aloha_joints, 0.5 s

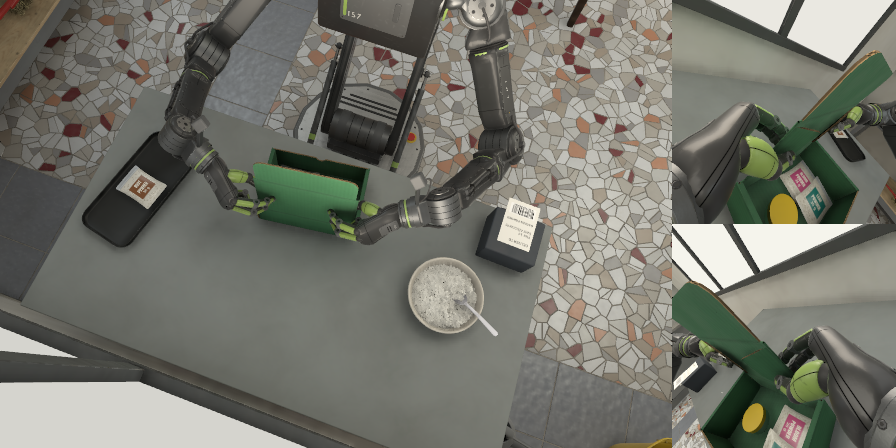R joints 51 28 -29 77 97 -65 23, 573 -74 159, -31 86 -42, 94 34 1, 2, tips 14 39 123, 23 56 125, 2 56 123, -10 43 56, -22 42 51. L joints 45 33 -28 90 91 -58 34, 553 76 157, -21 -88 -42, -97 23 -1, 5, tips 16 -39 123, 23 -59 125, 6 -58 124, -10 -42 57, -22 -42 52. Torso joints 330. Base. Camera 893 154 1134, -30 -7 -95, -34 94 4
[0.783, 0.573, -0.488, 1.573, 1.584, -1.020, 0.598, 0.05, 0.016, -0.039, 0.123, 0.023, -0.059, 0.125, 0.006, -0.058, 0.124, -0.010, -0.042, 0.057, -0.022, -0.042, 0.052, 0.892, 0.490, -0.501, 1.339, 1.699, -1.140, 0.397, 0.02, 0.014, 0.039, 0.123, 0.023, 0.056, 0.125, 0.002, 0.056, 0.123, -0.010, 0.043, 0.056, -0.022, 0.042, 0.051, 0.330, 0.000, 0.000, 0.000]

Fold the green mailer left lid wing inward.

[0.784, 0.572, -0.488, 1.569, 1.590, -1.025, 0.592, 0.00, 0.018, -0.065, 0.110, 0.021, -0.044, 0.119, 0.005, -0.045, 0.117, -0.011, -0.043, 0.056, -0.021, -0.041, 0.052, 0.889, 0.490, -0.503, 1.334, 1.696, -1.141, 0.394, 0.01, 0.010, 0.065, 0.110, 0.021, 0.046, 0.120, 0.005, 0.041, 0.114, -0.011, 0.044, 0.056, -0.021, 0.042, 0.051, 0.330, 0.000, 0.000, 0.000]
